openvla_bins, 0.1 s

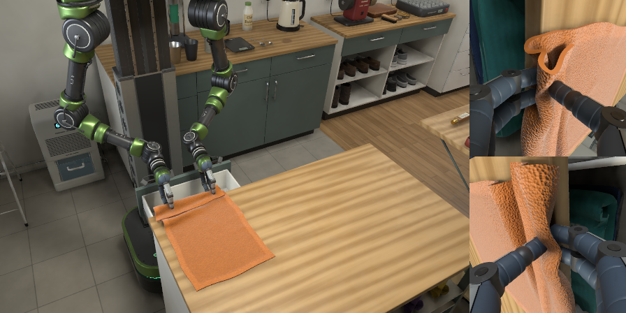R -248 189 1493, 30 96 -2, -35 13 93, 2, tips 0 -9 144, 12 10 146, -12 11 146. L -90 141 1560, 30 95 -4, 34 -15 -93, 7, tips 0 9 143, 12 -14 146, -12 -15 146. Base. Camera 1901, 2 -78 -62

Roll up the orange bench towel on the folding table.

128 128 128 128 128 128 0 128 128 128 128 128 128 128 128 128 128 128 128 128 128 128 0 128 128 128 128 128 128 128 128 128 128 128 128
